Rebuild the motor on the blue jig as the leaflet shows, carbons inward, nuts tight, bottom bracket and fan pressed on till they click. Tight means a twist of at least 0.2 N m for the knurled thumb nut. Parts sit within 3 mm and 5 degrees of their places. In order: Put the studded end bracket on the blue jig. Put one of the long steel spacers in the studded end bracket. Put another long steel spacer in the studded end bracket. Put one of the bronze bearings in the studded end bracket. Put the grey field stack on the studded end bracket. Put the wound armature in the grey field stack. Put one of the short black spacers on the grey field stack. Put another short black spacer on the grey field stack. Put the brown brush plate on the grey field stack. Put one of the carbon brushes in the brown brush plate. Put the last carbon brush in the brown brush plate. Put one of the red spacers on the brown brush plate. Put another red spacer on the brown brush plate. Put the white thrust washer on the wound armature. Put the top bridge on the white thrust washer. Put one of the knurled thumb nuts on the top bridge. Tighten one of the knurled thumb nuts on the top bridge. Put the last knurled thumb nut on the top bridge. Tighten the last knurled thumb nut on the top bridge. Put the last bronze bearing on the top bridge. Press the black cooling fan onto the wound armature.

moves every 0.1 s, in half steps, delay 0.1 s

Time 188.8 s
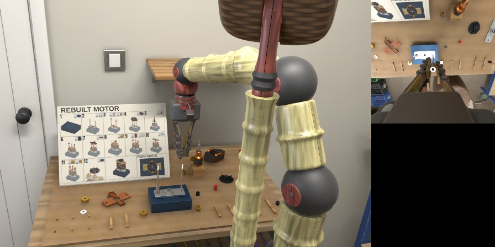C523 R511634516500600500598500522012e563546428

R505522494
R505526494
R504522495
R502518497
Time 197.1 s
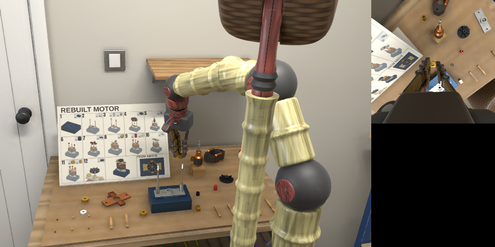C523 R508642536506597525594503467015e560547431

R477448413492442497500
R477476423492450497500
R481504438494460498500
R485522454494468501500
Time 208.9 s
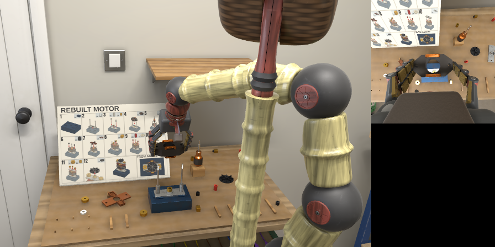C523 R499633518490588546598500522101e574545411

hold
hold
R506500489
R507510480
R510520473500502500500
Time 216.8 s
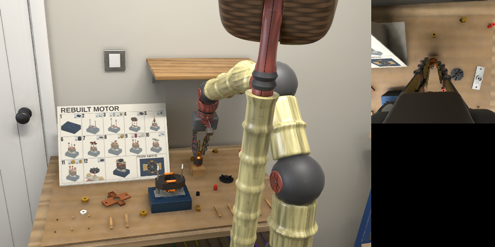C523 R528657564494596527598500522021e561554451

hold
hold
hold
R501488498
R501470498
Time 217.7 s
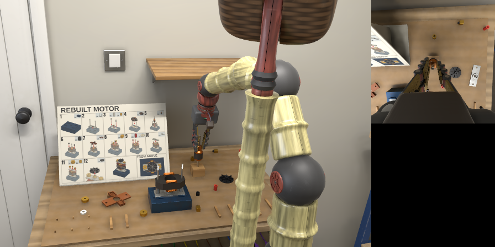C523 R528649563494596527598500522020e562552448

R475458449
R465458424
R454450404
R450448396
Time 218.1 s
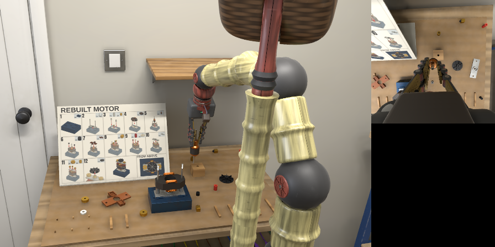C523 R522640552494596527598500521020e563548438

R449450395
R450452396
R453456395
R456460402
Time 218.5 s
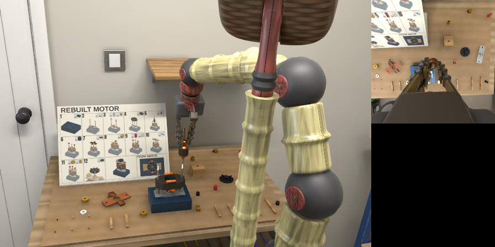C523 R510630530494596528598500521020e567545422

R464470418
R475478444
R485486469
hold
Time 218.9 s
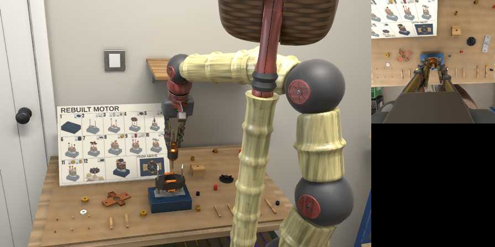C523 R501623512494596527598500522020e572544413

R502496497500500500500
hold
hold
hold
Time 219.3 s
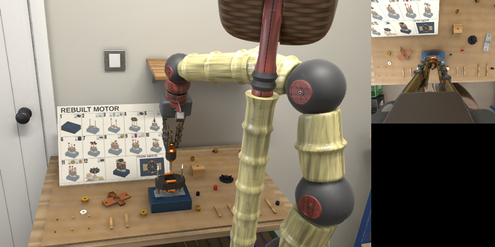C523 R501623512494596527598500522020e572544413

R501512498
R500532500497500500500
R502556501496500499500
R502568501
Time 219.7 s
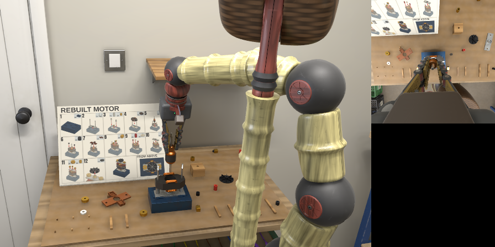C523 R501627511494596526598500522020e571544414

R503560500497500500500
R504540498
R504526498
R504518498
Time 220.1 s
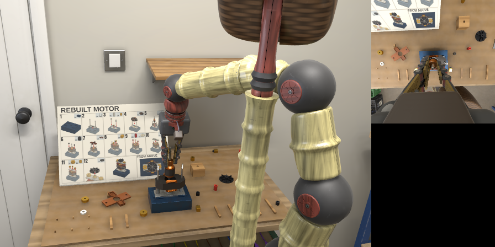C523 R500640512494597524598500522020e568545417

R504506498
hold
hold
hold
hold
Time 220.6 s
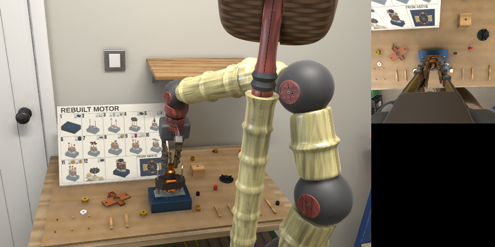C523 R501643512494597524598500522020e568545418

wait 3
R503504500
R503516500
R504524498
R504524498
R504518498
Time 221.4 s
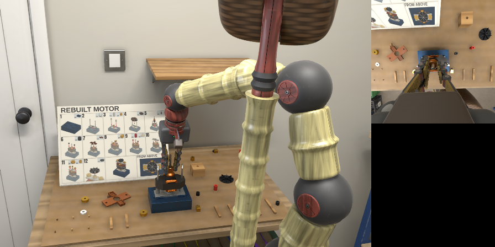C523 R501647512494597524598500522020e567546419

R504512498
hold
hold
hold
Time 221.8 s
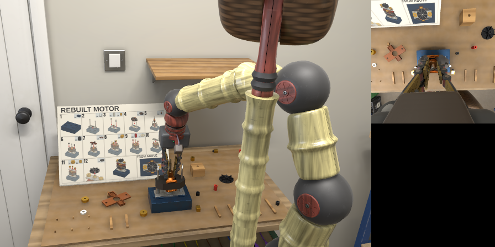C523 R501650512494597524598500522020e567546419

hold
R503498500500500500510
R503498500500500500509
hold
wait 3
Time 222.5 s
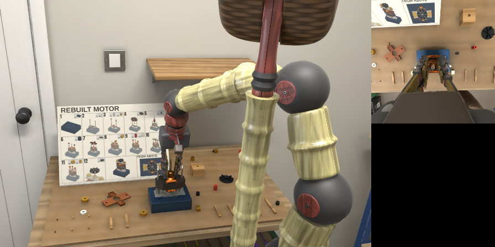C523 R501651512494597524598500522030e567546420

hold
hold
R501486498
R501468498
R503444500
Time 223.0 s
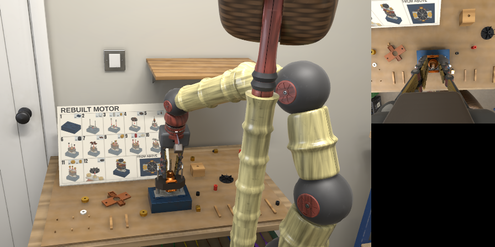C523 R501649512494597524598500522029e567546419

R504422498
R504418501
R508434503498500499500
R522454511496500499503
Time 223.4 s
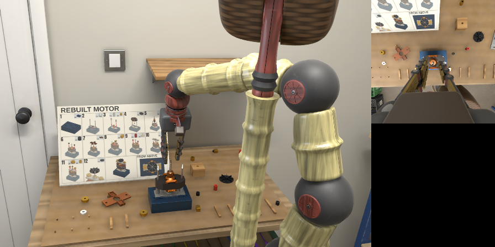C523 R501634512494597524598500522029e569544416

R540466520494500498500
R558486529492500497500
R571512535490500497500
R575542541490500497500
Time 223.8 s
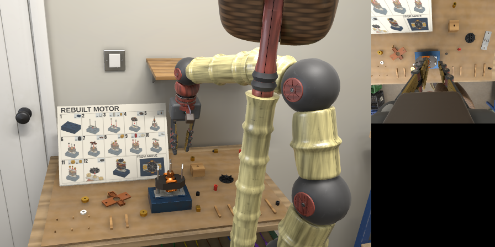C523 R512630518496598518598500522032e570544418

R570564540490500497500
R558586533488500496500
R542600524488502496500
R528608516489500494500
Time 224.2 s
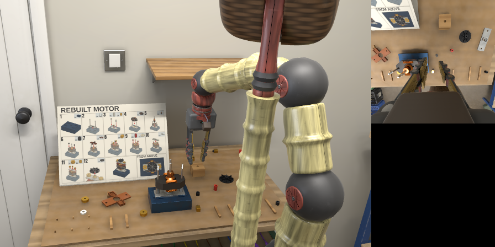C523 R525648525497600508598501522032e566546428

R517610508489500494500
R510594503490500497500
R506566499494500498500
R502534497498500499500
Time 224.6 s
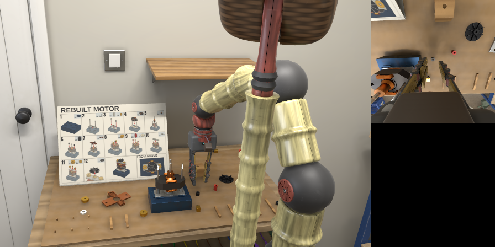C523 R527667527500600501598500522032e563550438

R501510498500500500500
R501498498
hold
hold
R502512501500500500492
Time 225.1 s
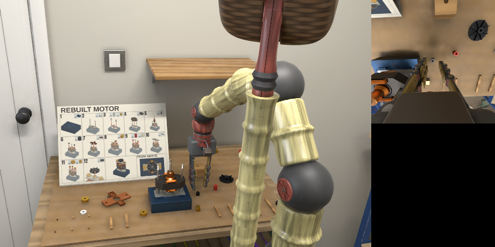C523 R527670526500600500598500522032e562551441

R500526503
R499536502
R500534500
R501526498
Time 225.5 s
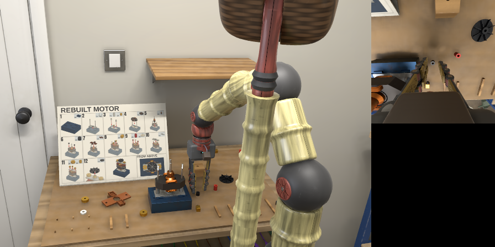C523 R527677527500600500598500522025e560553444

R503516500
R501508498
hold
hold
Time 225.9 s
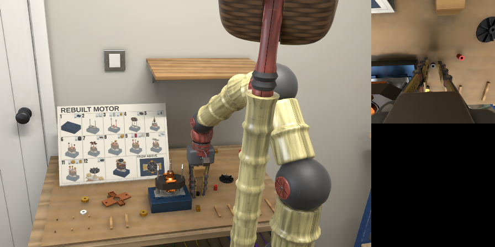C523 R527680527500600500598500522024e560553445

R503500500
R503500500500500500490
R503498500500500500483
hold
hold
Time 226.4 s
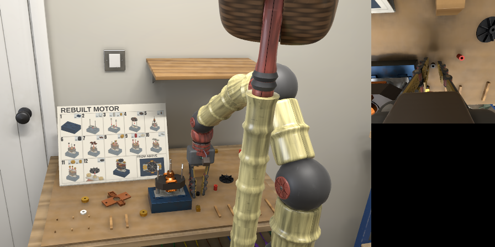C523 R527680527500600500598500522023e560554446

hold
hold
hold
R501498498
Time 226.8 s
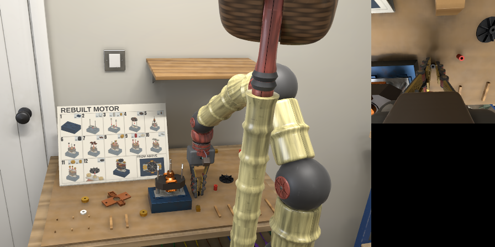C523 R527680527500600500598500522012e560554445

R501494498500500500492
R501478498
R500456500
R493424500
R482398501
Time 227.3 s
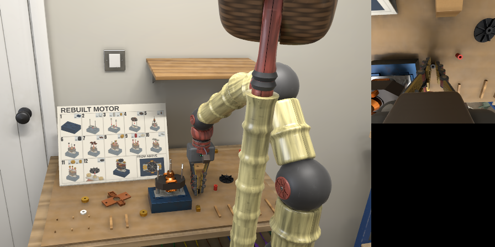C523 R526674527500600500598500522012e561551442

R459388505
R439390505
R421398499
R412404487
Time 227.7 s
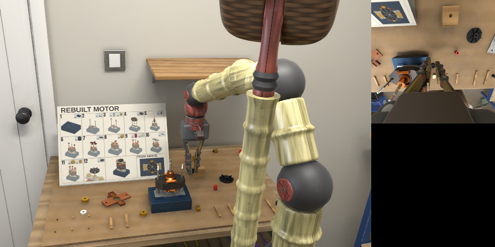C523 R516651528500600501598500522011e559549438

R412418471
R415434459
R433456450
R449476447
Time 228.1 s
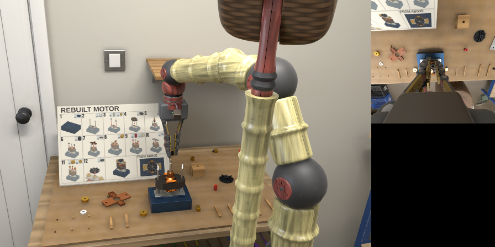C523 R499636523501600501598499522011e556548437

R468492449
R482502457
R494502475
hold
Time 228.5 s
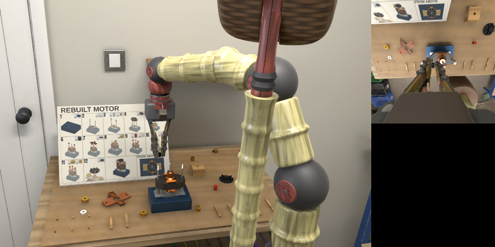C523 R490634513500600500598500522011e556547433

R503498500
hold
R502498497
R504508495
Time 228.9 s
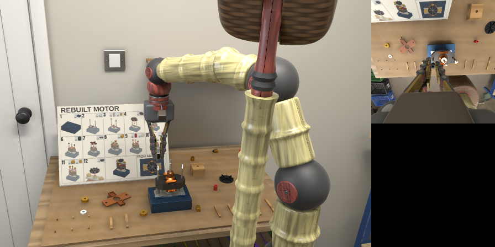C523 R490634512500600500598500522011e556547432

R505520494
R504526495
R504522495
R502518497
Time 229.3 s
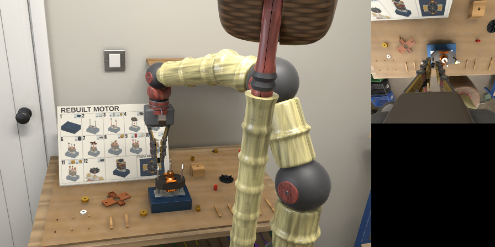C523 R490638511500600500598500522011e556547432

R504514498
R504508498
R503500500500500500500
hold
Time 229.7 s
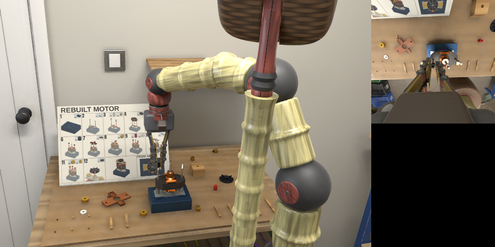C523 R490642511500600500598500522011e555548433

hold
R502514497
R504530498
R503524500
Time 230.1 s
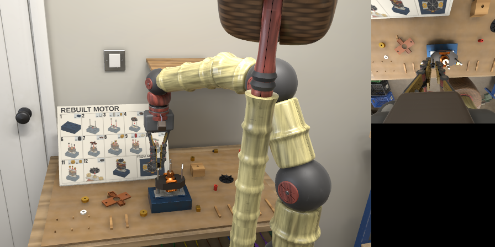C523 R490643511500600500598500522011e555548433

hold
hold
hold
R504508498
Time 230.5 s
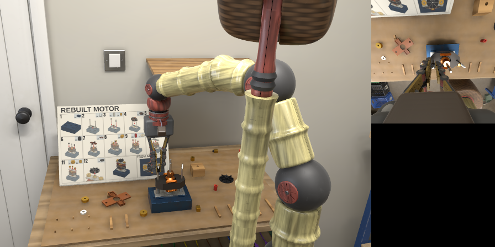C523 R490646511500600500598500522011e555548434

R503522500
R501530498
R501530498
R503524500
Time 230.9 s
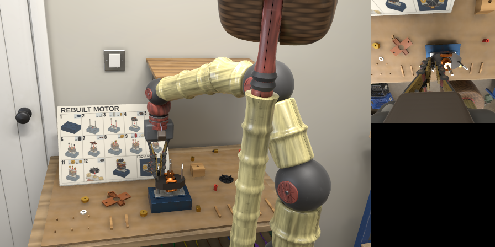C523 R490651511500600500598500522011e554549435

R503516500
hold
R504500498
hold
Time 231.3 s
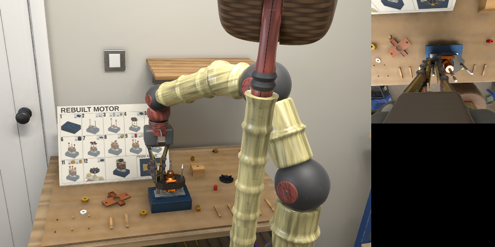C523 R490655511500600500598500522011e553550435

hold
R504500498498500499510
R504500498498500499508
hold
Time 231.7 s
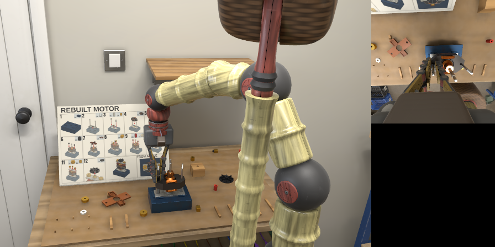C523 R490655511501600500598499522011e553550436

R504498498
hold
hold
R501490498
